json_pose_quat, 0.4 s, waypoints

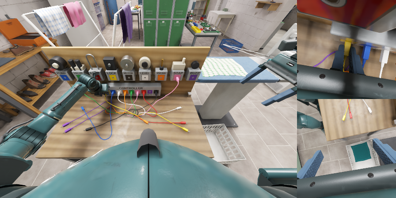R 380 -403 315, -3 43 -90, 100 1 -2, 110. L 592 298 84, 47 -1 -88, 0 -100 1, 12. Base. Head 0 49. Camera 107 0 577, 66 0 -75, 0 -100 0
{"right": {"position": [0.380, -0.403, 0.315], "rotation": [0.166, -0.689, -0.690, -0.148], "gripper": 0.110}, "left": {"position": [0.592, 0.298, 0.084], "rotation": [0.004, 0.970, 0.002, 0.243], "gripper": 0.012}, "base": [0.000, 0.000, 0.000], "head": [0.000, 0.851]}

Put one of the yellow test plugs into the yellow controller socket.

{"left": {"position": [0.588, 0.297, 0.087], "rotation": [0.002, 0.971, 0.010, 0.240], "gripper": 0.023}}
